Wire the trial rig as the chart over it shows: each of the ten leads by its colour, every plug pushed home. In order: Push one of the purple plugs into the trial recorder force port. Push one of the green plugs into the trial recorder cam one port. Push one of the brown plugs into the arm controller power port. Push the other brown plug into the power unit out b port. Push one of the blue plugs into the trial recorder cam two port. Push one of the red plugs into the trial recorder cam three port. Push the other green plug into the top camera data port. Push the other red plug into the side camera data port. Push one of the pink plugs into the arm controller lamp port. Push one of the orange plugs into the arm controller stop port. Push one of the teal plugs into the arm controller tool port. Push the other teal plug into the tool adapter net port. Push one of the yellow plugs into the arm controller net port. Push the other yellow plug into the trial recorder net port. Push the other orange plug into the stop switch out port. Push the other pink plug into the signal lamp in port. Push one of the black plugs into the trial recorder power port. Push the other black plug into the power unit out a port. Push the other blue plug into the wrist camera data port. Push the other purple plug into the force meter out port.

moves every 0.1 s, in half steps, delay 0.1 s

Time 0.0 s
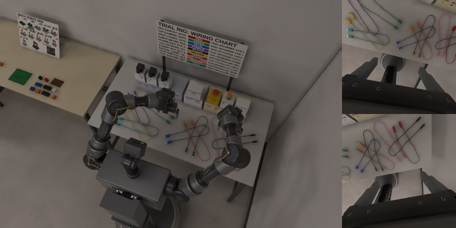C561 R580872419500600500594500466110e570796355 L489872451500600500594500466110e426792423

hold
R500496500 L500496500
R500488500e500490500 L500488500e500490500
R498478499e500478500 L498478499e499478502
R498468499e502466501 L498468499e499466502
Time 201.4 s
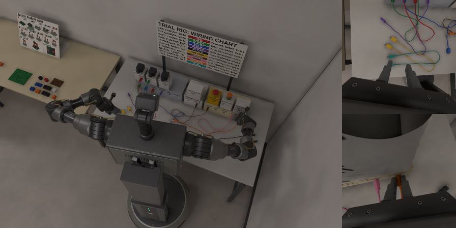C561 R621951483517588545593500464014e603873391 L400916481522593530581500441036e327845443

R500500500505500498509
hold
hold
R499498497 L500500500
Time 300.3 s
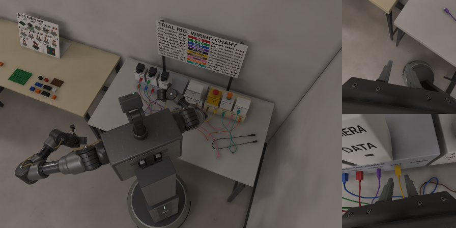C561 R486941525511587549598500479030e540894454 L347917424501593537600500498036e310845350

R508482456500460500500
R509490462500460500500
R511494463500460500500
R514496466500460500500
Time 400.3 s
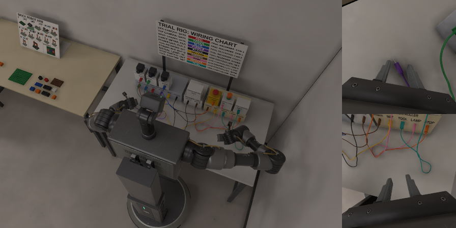C561 R580916430498593538600500505036e625833361 L411964522482586547594500535040e370891444

hold
L500502500
hold
L500496500
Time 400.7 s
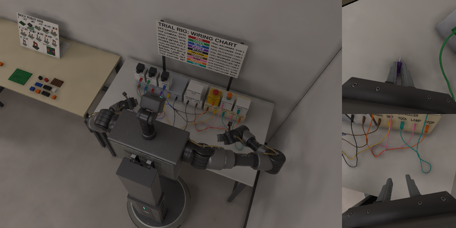C561 R581916430498593538600500505036e625833361 L412964522482586547594500535012e370891445

L505478498500502500500
L514454496500504500500
L529428493500510500500
L542412489500514500500
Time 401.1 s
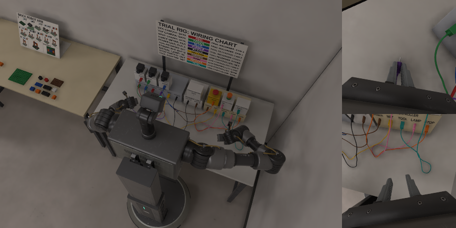C561 R580916430498593537600500505036e625833361 L413957522484587547594500533012e370891442

L553400486500516500500
L558398482500514500500
L562396482499514502500
L563400480499516502500
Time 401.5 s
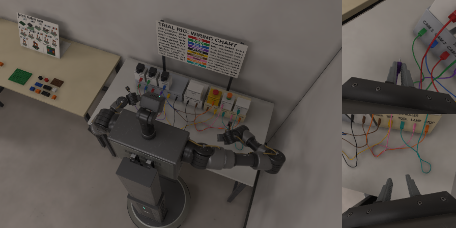C561 R580916430498593537600500505036e625833361 L423940519489586549597499523012e378898436

L569402478499516502500e641534475
L574410477499514502500e627518489
L585430474500514500500e597504503
L596454470500516500500e569498508
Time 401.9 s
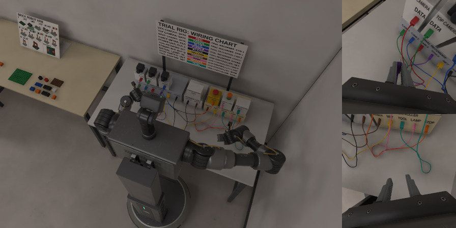C561 R581916430498593538600500505036e625833361 L437920515494587550599500513012e406905430

L602478467500516500500e546496512
L602494467500516500500e536496513
L602504467500516500500
L605510466498516499500
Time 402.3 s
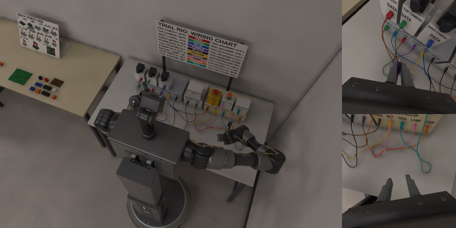C561 R580916430498593538600500505036e624833361 L459914507499586550600500500012e418904433

L607514467498518499500
L607516467499518497500
L608518470499516497500
L610518474498516499500
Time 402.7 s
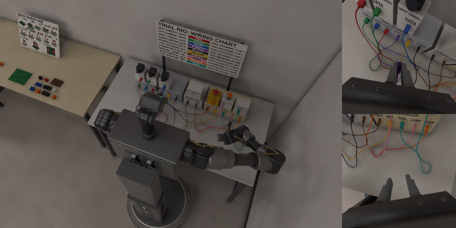C561 R581916430498593538600500505036e624833361 L478916501504586550600501490012e422903437

L611518481498518499500
L611516488499518497500
L614516501499516497500
L616518513498516499500
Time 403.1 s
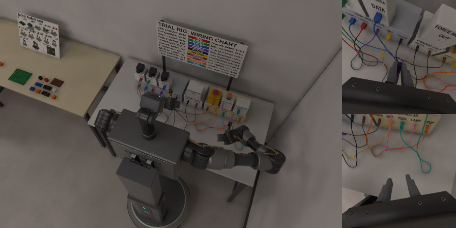C561 R581916430498593538600500505036e624833361 L503920497511586549597500478012e433895450

L610516524498516499500
L599514531499516497500
L579512539499516497500e550438559
L556510544499512497500e538444548
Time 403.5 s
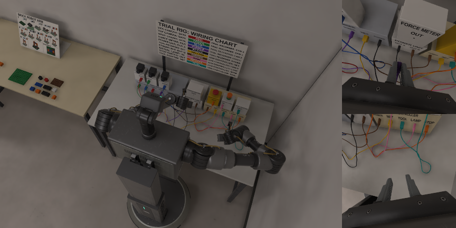C561 R581916430498593538600500505036e624833361 L523924501515587548595501469012e443886460

L535506540
L519502531
L509500516500502500500
L503498506
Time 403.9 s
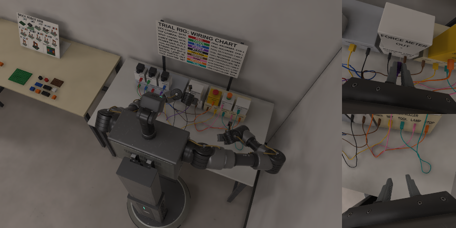C561 R581916430498593538600500505036e624833361 L531925509518587547593500464012e449877468

hold
hold
hold
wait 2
L501500507
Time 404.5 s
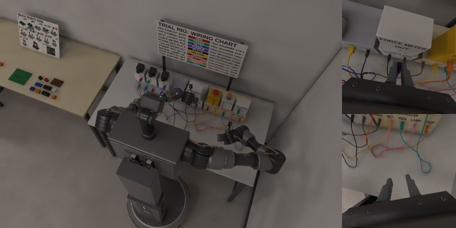C561 R581916430498593538600500505036e625833361 L532925510518587546593500463012e449876468

L501500514
L501500519
L501500519
L502500517
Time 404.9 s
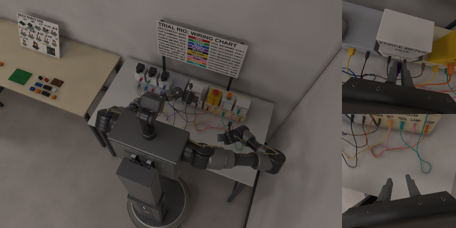C561 R581916430498593538600500505036e625833361 L532925513518587546593500463012e450875469

L504498514
L506498515
L506498515
L505500516
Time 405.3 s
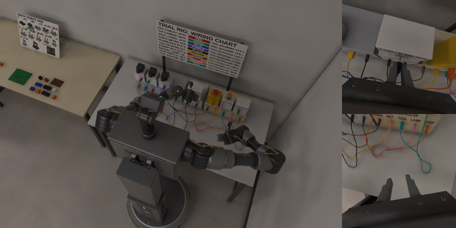C561 R581916430498593538600500505036e625833361 L533925516518587546593500463012e452872471

L506500519
L506500522501500498500
L507500524
hold
